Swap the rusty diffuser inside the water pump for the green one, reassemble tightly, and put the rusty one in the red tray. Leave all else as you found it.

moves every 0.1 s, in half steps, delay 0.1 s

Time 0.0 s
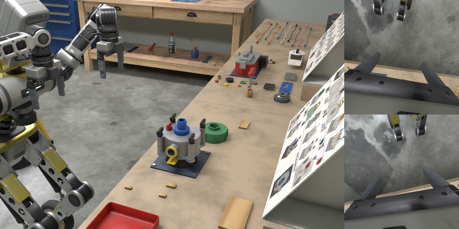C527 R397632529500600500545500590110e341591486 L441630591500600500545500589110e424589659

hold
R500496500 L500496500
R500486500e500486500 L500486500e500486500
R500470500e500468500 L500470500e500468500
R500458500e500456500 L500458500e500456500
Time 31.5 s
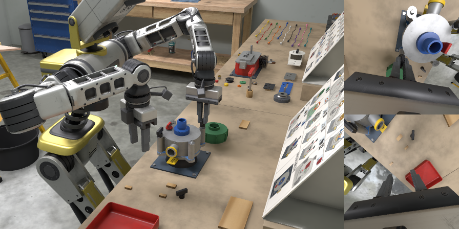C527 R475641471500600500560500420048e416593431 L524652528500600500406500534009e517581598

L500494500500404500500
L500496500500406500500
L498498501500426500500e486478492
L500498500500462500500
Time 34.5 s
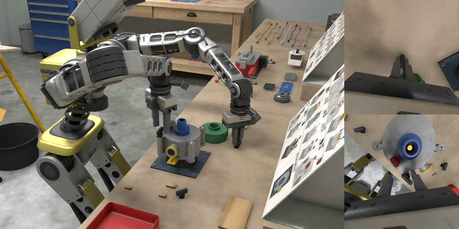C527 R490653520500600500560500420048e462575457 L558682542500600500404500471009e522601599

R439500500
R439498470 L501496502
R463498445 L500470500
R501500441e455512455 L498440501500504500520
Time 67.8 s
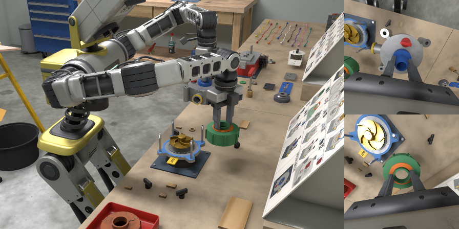C527 R537643509500600500580500560043e478589469 L530631576500600500540500592031e509583645

R406482538e467470469
R402494540e470474474
R405498536e473480479
R420502531e479484485
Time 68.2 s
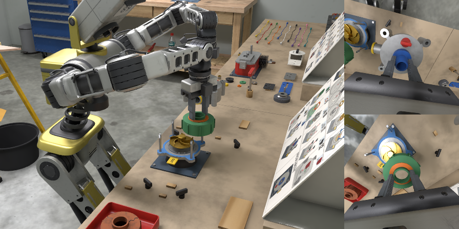C527 R517640517500600500580500560043e471583462 L530631576500600500540500592031e509583645

R439504524
R465502515
hold
hold
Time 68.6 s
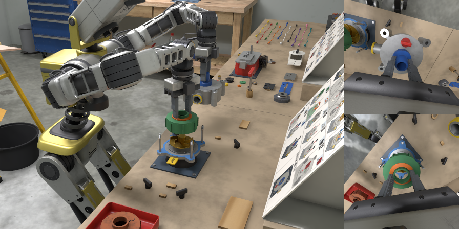C527 R506641521500600500580500560043e468580460 L530631576500600500540500592031e509583645

R500498500
hold
hold
R500518500
R500538500
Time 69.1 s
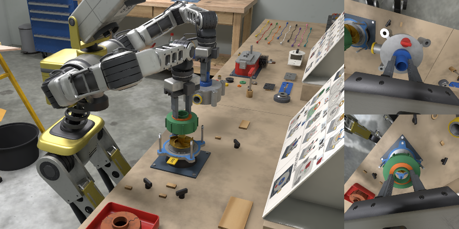C527 R506641521500600500580500560043e468580460 L530631576500600500540500592031e509583645

R499550498
R499550498
R497544499
R498534501
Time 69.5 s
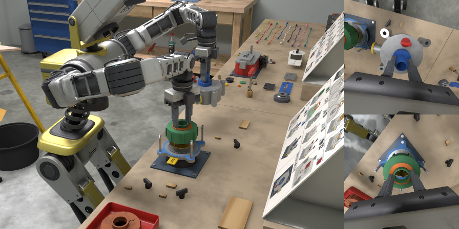C527 R506652521500600500580500560043e470585459 L530631576500600500540500592031e509583645

R500526500
R500520500
R498516501
R498514501
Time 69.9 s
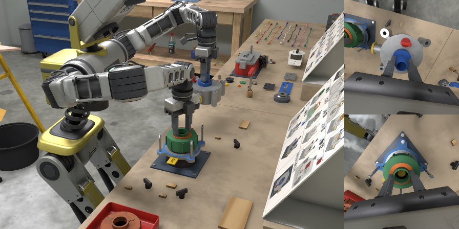C527 R506659521500600500580500560043e471589459 L530631576500600500540500592031e509583645

hold
hold
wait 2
R500500500500500500517
hold
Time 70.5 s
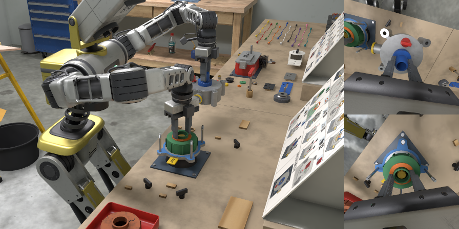C527 R506660521500600500580500560043e472590459 L530631576500600500540500592031e509583645

hold
hold
R498496501 L497494495
R498472501 L486494471
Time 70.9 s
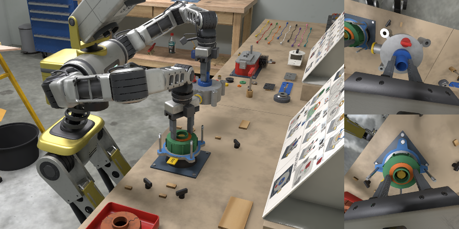C527 R506660521500600500580500560060e472590459 L530631576500600500540500592031e509583645

R495448496500500500476e485470498 L475494445
R482442476 L467494424
R466450453 L464494416
R449476430 L462494413e515476425
